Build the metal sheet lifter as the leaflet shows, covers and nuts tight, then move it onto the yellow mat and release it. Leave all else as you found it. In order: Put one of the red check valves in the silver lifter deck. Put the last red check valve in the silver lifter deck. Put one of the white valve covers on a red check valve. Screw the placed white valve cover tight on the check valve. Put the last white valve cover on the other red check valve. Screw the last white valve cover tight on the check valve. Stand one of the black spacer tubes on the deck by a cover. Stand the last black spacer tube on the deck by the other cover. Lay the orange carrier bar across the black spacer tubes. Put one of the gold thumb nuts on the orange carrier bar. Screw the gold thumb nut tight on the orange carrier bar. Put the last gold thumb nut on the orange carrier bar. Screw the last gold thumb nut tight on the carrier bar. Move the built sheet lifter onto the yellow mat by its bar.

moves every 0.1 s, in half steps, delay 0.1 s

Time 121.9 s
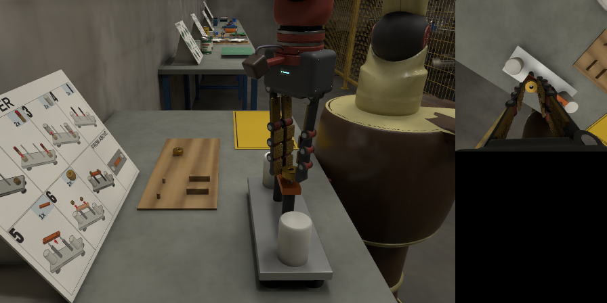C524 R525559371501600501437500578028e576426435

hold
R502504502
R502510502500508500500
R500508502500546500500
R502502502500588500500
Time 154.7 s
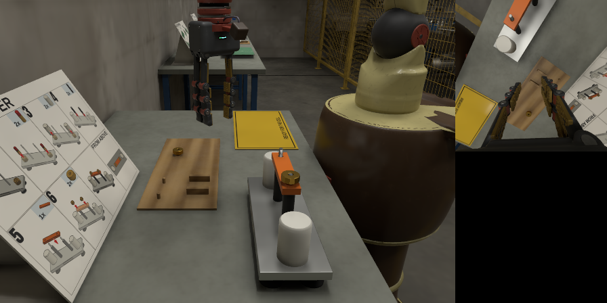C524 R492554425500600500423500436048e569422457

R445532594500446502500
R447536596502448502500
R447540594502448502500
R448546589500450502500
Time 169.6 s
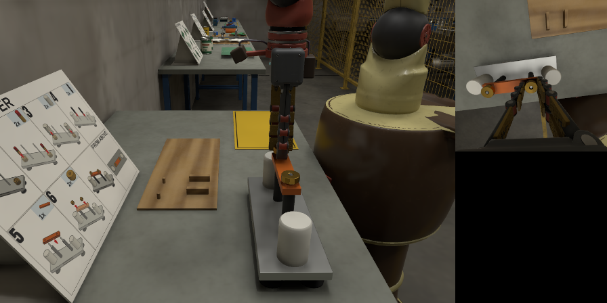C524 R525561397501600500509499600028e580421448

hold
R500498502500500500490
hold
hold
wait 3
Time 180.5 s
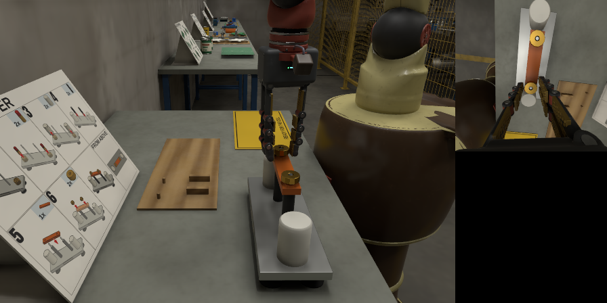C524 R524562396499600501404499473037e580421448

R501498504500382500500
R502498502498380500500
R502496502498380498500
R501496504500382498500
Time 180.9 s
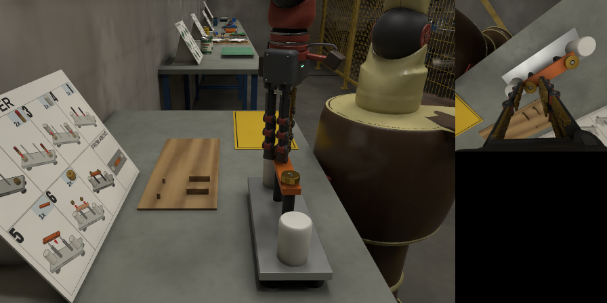C524 R524562396499600500459500409037e581421448

R501496504500382500500
R500498502498380500500
R502498502498380500500
R501496504498380500500
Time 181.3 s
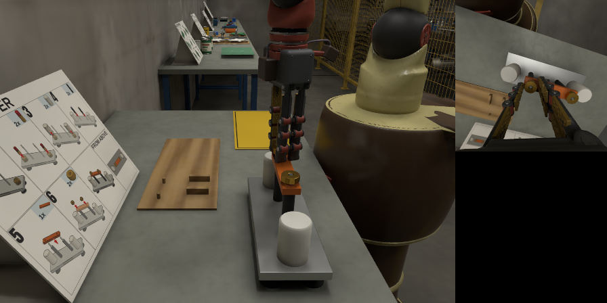C524 R524562396499600499543500410037e581421448

R501496504500380500500
R500496502500382500500
R502498502500382498500
R502498502498380498500
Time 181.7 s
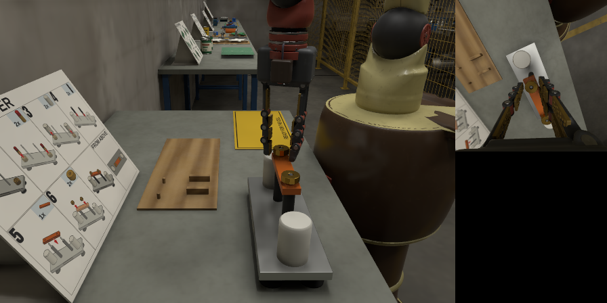C524 R524562396500600499597500475037e581421448

R501498504498380500500
R501496504498380500500
R503496503500380500500
R500496502500382500500
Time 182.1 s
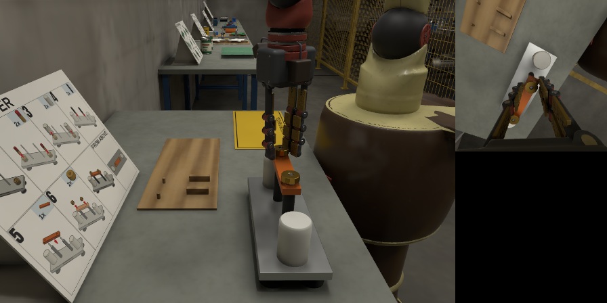C524 R524562397501600499581500558037e580421448

R500496502498382500500
R500496502498388498483
R503496503500428498500
R501498504500474500500
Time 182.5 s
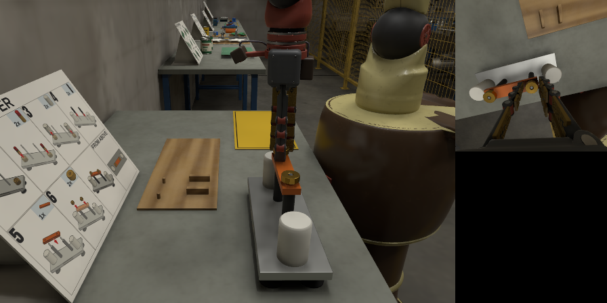C524 R524562397501600500513500599037e580421448

R500498502
hold
hold
hold
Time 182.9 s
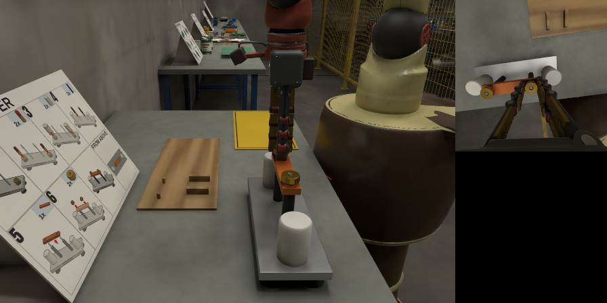C524 R524562397501600500509499600028e580421448

hold
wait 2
R502496502500548500500
R502496502500596500500
R502496502500618502500
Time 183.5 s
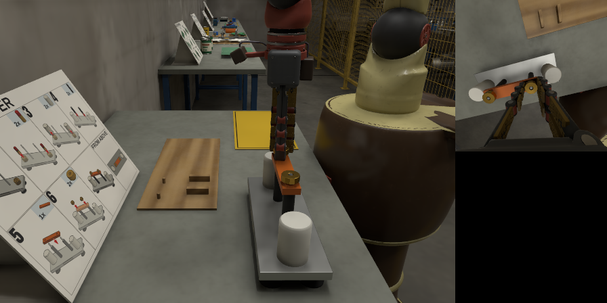C524 R524562397501600500531500595028e580421448

R502496502500620502500
R502496500500622500500
R500496500500622500500
R500496500500620500500
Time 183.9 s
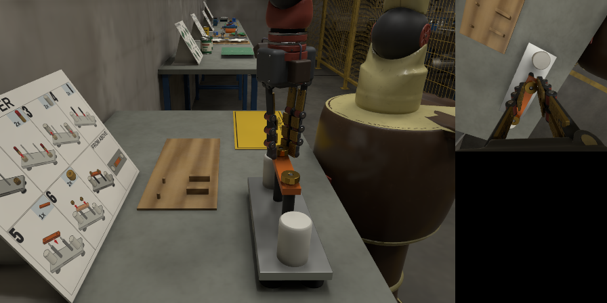C524 R524562397500600499593500538028e580421448

R500496500500620500500
R500496500500622500500
R500496500500622500500
R500496500500620502500
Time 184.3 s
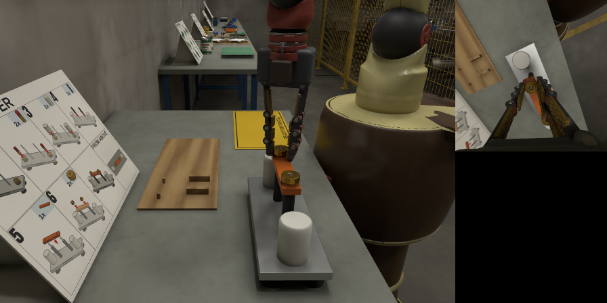C524 R524562397500600499588500453028e580421448

R500496500500620502500
R500496500500622502500
R500496500500622502500
R500496500500622502500
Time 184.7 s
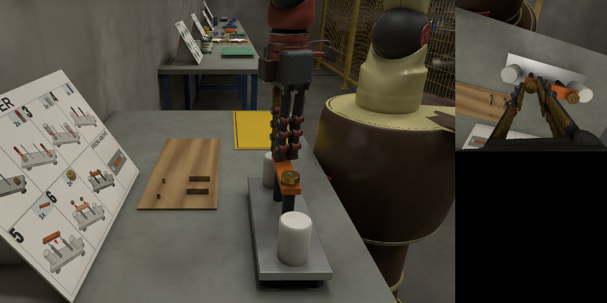C524 R525562397499600500521500402028e580421448

R500496500500622502500
R500496500500620502500
R500496500500620502500
R500496502500622500500
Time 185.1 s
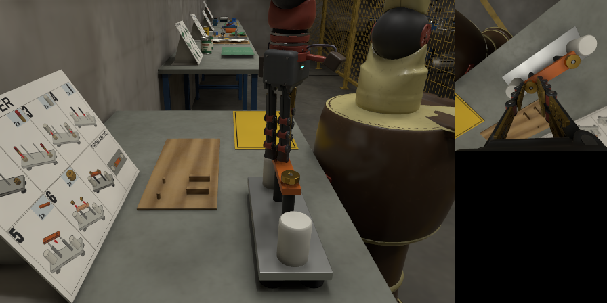C524 R525562397499600501439500421028e580421448

R500496502500622500500
R500496502500620500500
R500496502500620502500
R500496502502622502500
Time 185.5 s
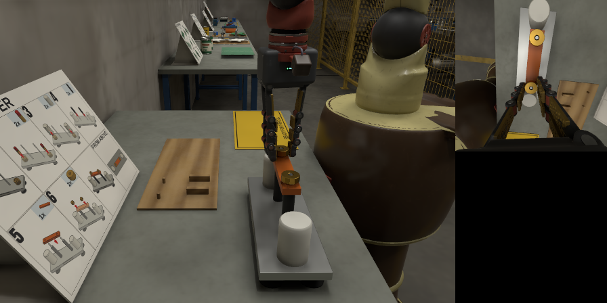C524 R525562397500600501400500496028e580421448

R500496502502614502514
R500496502500572500509
hold
hold
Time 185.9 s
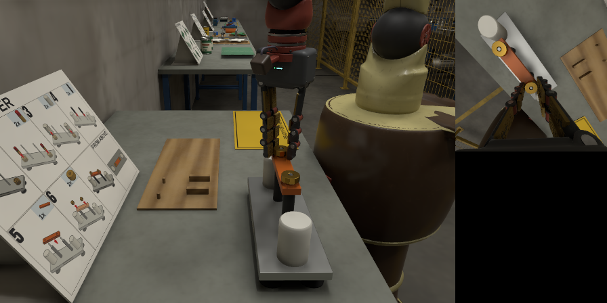C524 R524562397501600501418500558028e580421447

hold
hold
R503496503500492500500
R503496503500452500500
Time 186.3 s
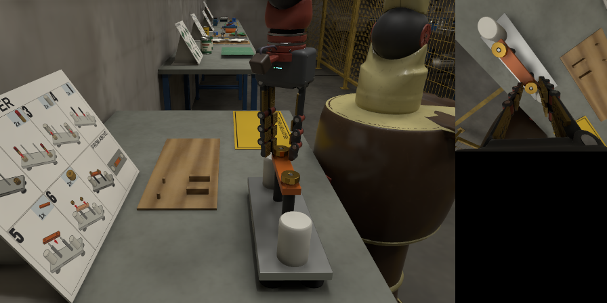C524 R524562396501600501418500557037e580421448

R500498502498408500500
R500498502498386500500
R501496504498382500500
R503496503500380500500
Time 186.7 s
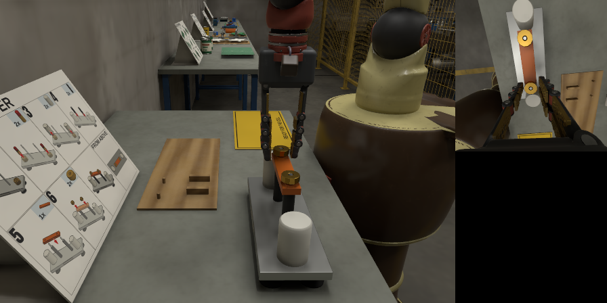C524 R524562396500600501400500495037e580421448

R503498503500380500500
R500498502500380498500
R501496504500380498500
R501498504498380498500
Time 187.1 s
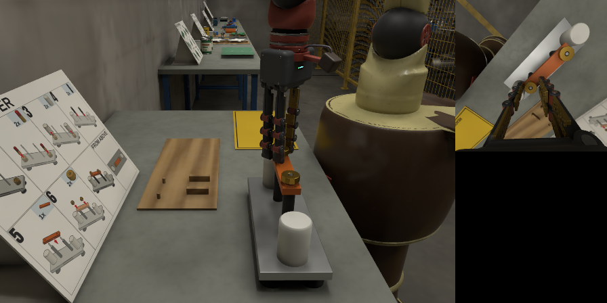C524 R524562396499600501440500420037e580421448

R503498503498382500500
R500496502498382500500
R502496502500380500500
R500496502500380498500
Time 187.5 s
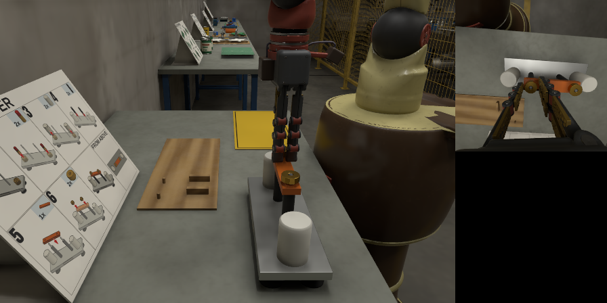C524 R524562396499600500522500403037e581421448

R500498502500380498500
R500498502498382500500
R503498503498382500500
R503496503498380500500
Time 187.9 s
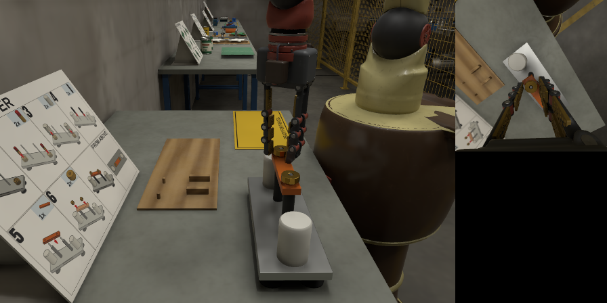C524 R524562396500600499589500454037e580421448

R500496502498380498500
R500496502500380500500
R501498504500380500500
R503498503498380500500
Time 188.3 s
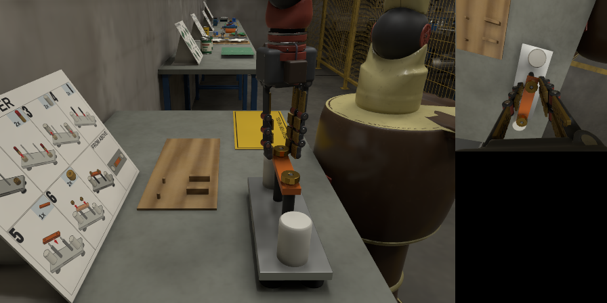C524 R524562396500600500592500539037e580421448

R501496504498382498500
R503496503500382500500
R500496502498388500482
R500496502498428500500
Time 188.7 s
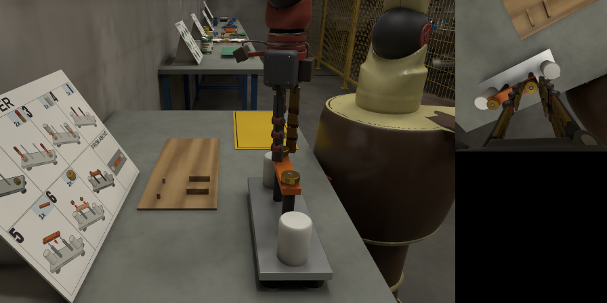C524 R525562397501600500530500595037e580421448

hold
R503498503500496500500
R502498502
hold
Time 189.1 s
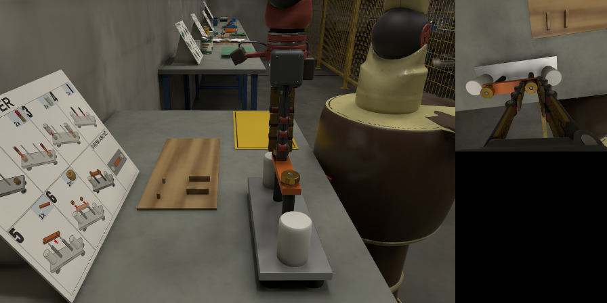C524 R524562397501600500508500600028e580421448

hold
hold
R502498502500546500500
R502498502500590500500
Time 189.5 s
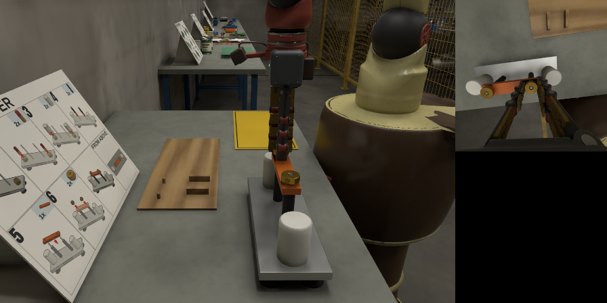C524 R524562397501600500511500599028e580421448

R502498502500610500500
R502498502502612500500
R502498500502612500500
R502498500502612500500
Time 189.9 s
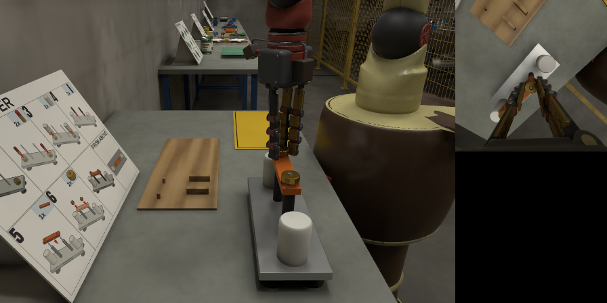C524 R524562397501600499578500562028e580421448

R500498500500612500500
R500498500500612500500
R500498500500612500500
R500498500500610502500
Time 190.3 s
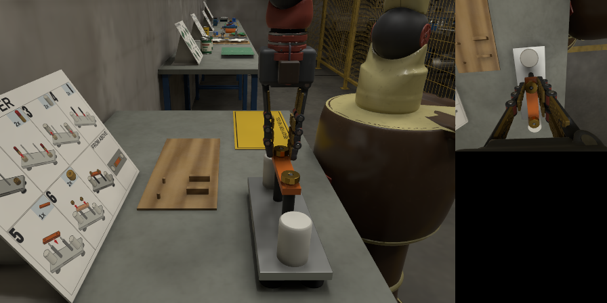C524 R524562397500600499599500487028e580421448

R500498500500610502500
R500498500500612502500
R500498500500612502500
R500498500500612502500
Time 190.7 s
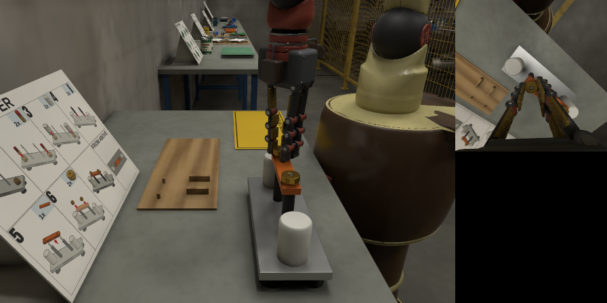C524 R524562397500600500560500420028e580421448

R500498500500612502500
R500496500500612502500
R500498500500602502500
R500498500500592502500
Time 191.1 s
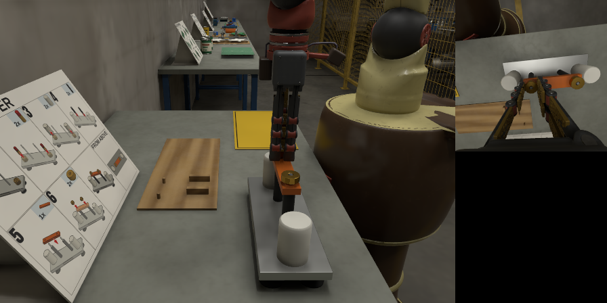C524 R525562397499600500485500401028e580421448

R500498500500580502500
R500498500500568502500
R500498500500556500500
R500498500500548500500
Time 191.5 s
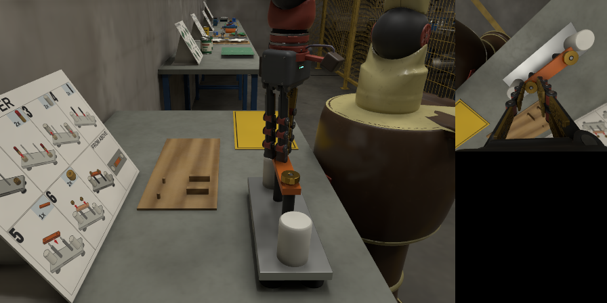C524 R525562397499600501437500423028e580421448

R500498500500542500500
R500498500500534502500
R500498500500520502500
hold
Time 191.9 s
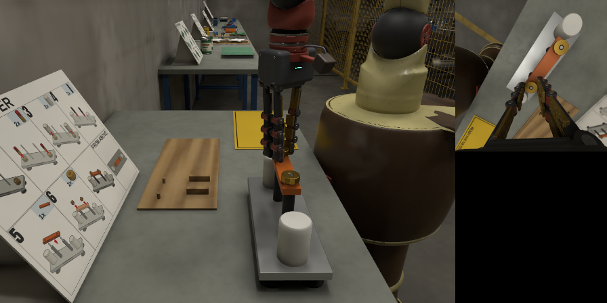C524 R525562397499600501419500441028e580421448

hold
R500498500500548500500
R500498500500586500517
R498498502500568500500
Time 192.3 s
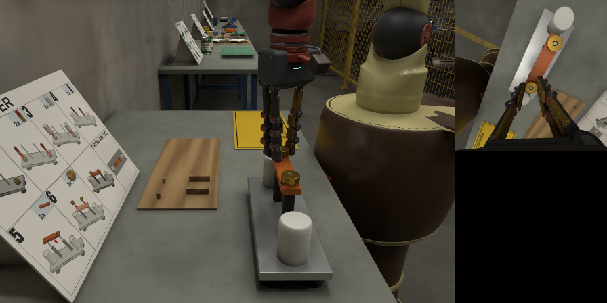C524 R525562397500600501408500461028e580421447

hold
hold
hold
hold
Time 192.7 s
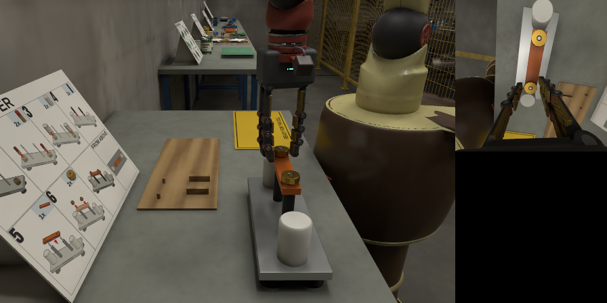C524 R524563397500600501402500480044e580421447

hold
R502496502
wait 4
R501498487500520500505
R501498469500536500506
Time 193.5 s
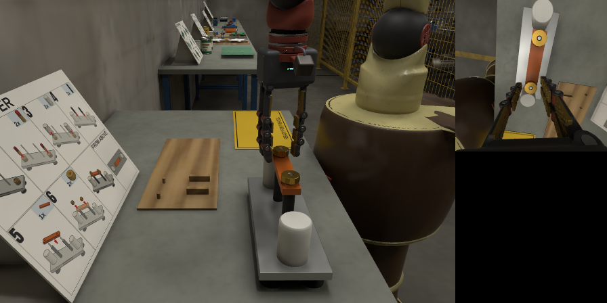C524 R524562397500600501402500480045e580421448

R501498449500530502500
R502502442500516500507
R503516456500506500500
R502532479
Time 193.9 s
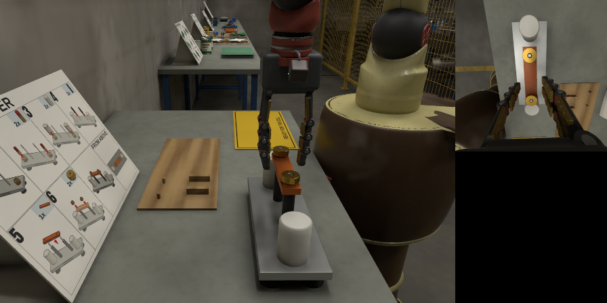C524 R524563387500600501400500499052e578423442

R501550496498500500500
R500562502
R501568504
R503564503
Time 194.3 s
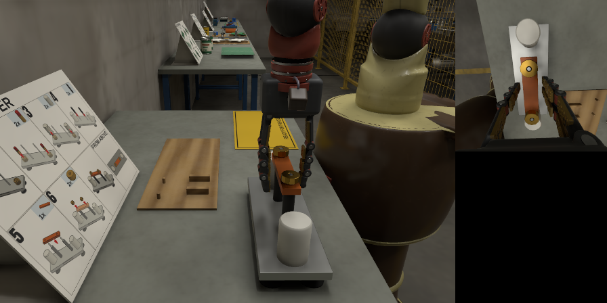C524 R524573383500600502400500500052e573428436

R503550503
R503534503498500500460
R501516504498500500460
R501502504500500502460
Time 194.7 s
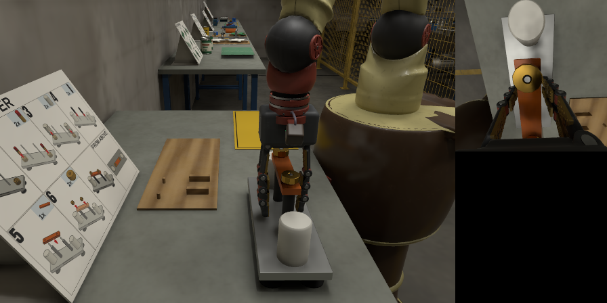C524 R524585383500600501400500500052e568433431

hold
R502496502500500500500
R502498502500500500460
R500498502500500500460
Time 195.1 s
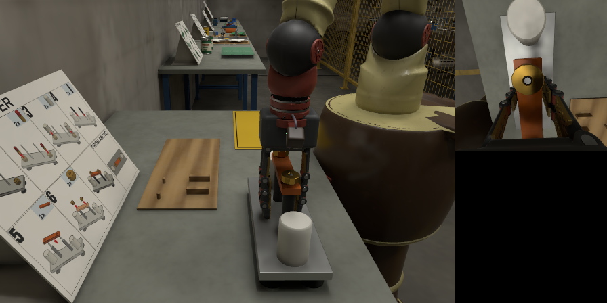C524 R525585383500600501400500500042e568434430

R501496504500500500467
hold
hold
R500496502
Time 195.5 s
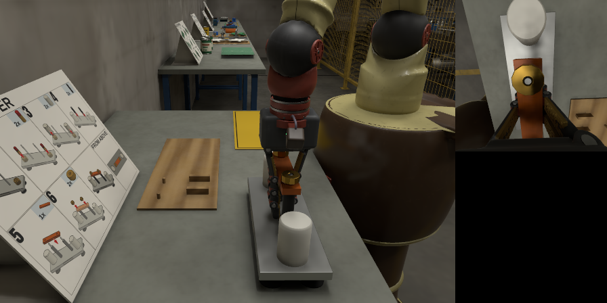C524 R525586384500600502400500500013e568434430

hold
hold
hold
hold
hold
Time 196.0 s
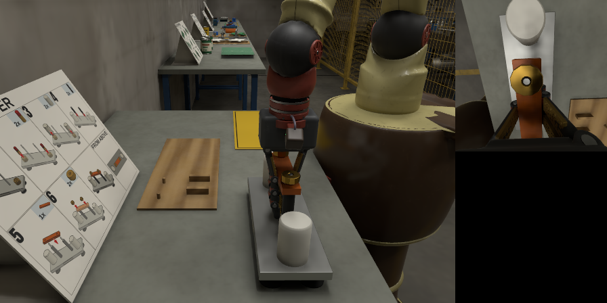C524 R524586384500600502400500500010e568434430

R503494503
hold
R503492503
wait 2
R503478503498500500500
R504462507
R501446522
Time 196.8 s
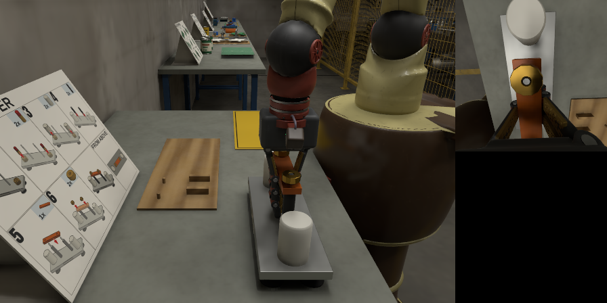C524 R525585384500600502400500500010e568433430

R499440543
R501436571
R503446589
R502456600
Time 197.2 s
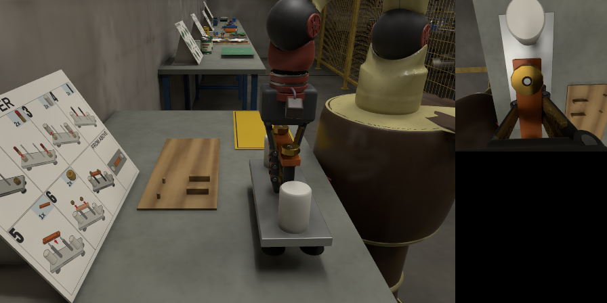C524 R525576395500600500400500500010e573427440

R505470605
R503474606502502500500
R505476605
R503476606
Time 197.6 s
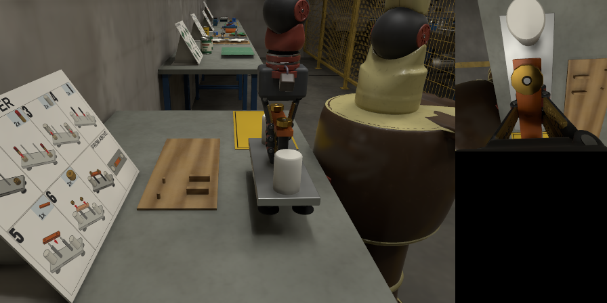C524 R526573417500600500400500501010e579422453

R505478607
R503480608
R503482608
R503482608
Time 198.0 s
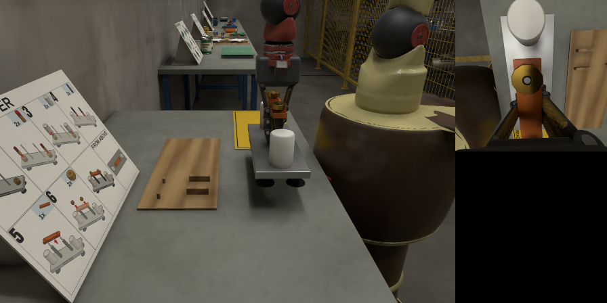C524 R527571439500600499400500501010e585419463

R503484608
R503484608
R503486608504502499500
R503488608
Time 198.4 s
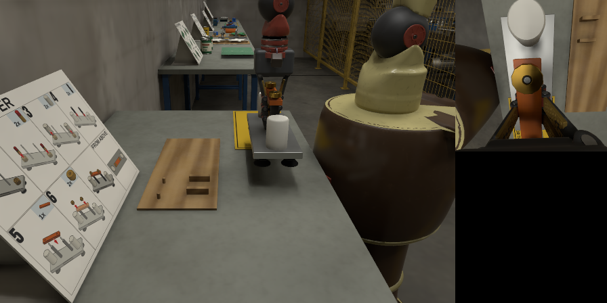C524 R527571462500600500400500501010e589418469

R503490608
R503490608
R503490608
R505492607502502500500
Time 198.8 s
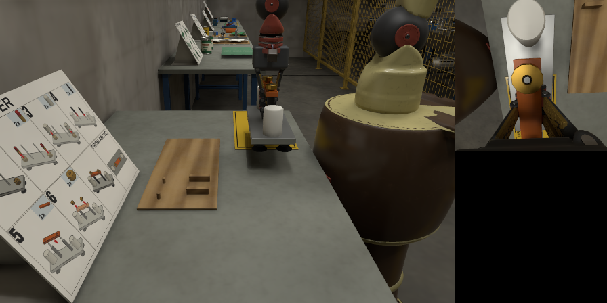C524 R528572484500600500400500501010e589418474

R505494607
R503496606
R502498604
R502502600
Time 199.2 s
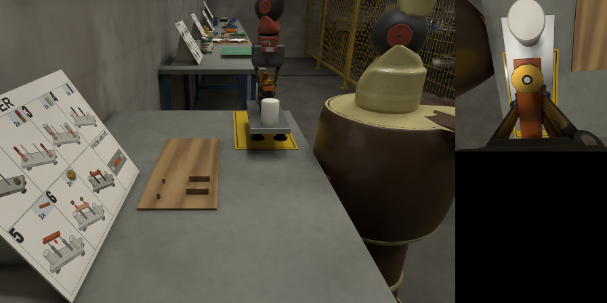C524 R529574507500600499400500502010e585419481

R504504591
R504506573
R502506555
R501510534
